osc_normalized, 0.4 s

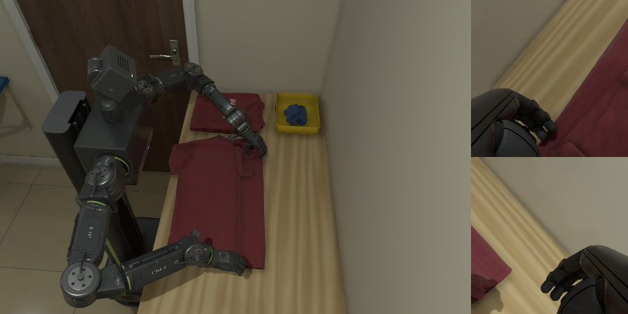R 467 -340 133, 14 2 -99, 98 17 14, 31, tips 13 18 104, 18 61 105, 4 61 105, -10 62 102, -23 63 92. L 523 237 33, 0 0 -100, -96 26 0, 42, tips 13 -12 104, 18 -67 105, 3 -67 105, -11 -67 102, -23 -69 92. Base. Camera 511 -841 1265, -4 65 -76, 100 7 1

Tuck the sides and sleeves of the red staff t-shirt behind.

[0.000, 0.000, 0.000, 0.000, 0.000, 0.000, 0.24, 0.000, 0.000, 0.000, 0.000, 0.000, 0.000, 0.000, 0.000, 0.000, 0.000, 0.000, 0.000, 0.000, 0.000, 0.000, 0.001, -0.001, -0.025, 0.000, 0.000, 0.000, -0.05, 0.000, 0.000, 0.000, 0.000, 0.000, 0.000, 0.000, 0.000, 0.000, 0.000, 0.000, 0.000, 0.000, 0.000, 0.000, 0.000, 0.000, 0.000]
